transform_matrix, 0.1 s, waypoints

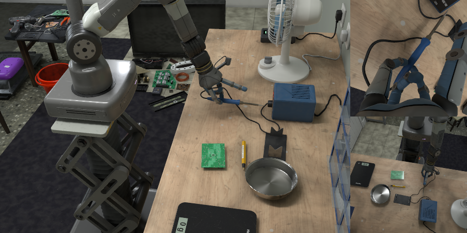R 423 150 73, 40 -2 -91, -10 -99 -3, 11, tips 0 -11 122, 100 0 104, 0 13 125, 17 0 79. Camera 557 -977 902, -21 75 -62, 98 21 -7
matrix: 0.909 -0.101 0.404 0.423 -0.103 -0.995 -0.015 0.150 0.403 -0.028 -0.915 0.073; gripper: 0.011; thumb: 0.000 -0.011 0.122; index: 0.100 0.000 0.104; middle: 0.000 0.013 0.125; ring: 0.017 0.000 0.079

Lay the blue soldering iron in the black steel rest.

matrix: 0.908 -0.102 0.407 0.423 -0.104 -0.994 -0.016 0.149 0.406 -0.028 -0.913 0.072; gripper: 0.000; thumb: 0.000 -0.003 0.118; index: 0.101 0.000 0.104; middle: 0.000 0.000 0.118; ring: 0.017 0.000 0.080
